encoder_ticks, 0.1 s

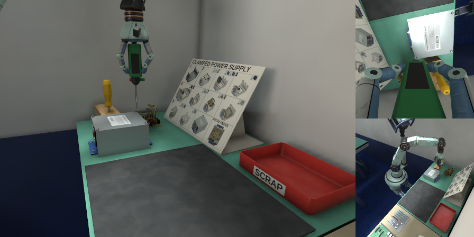R joints -34 15 74 -7 82 -106, 441 263 241, -1 -1 -100, -77 64 0, 40, tips 0 -27 145, 26 17 146, -22 13 145. Torso joints 93. Base. Camera 247 -522 330, 39 87 -31, 91 -41 1
1662,2216,2889,1963,2979,845,40,0,-27,145,26,17,146,-22,13,145,93,0,0,2048

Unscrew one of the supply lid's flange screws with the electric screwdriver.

1716,2174,2943,1972,2960,792,25,0,3,130,-9,-5,123,11,-6,122,93,0,0,2048
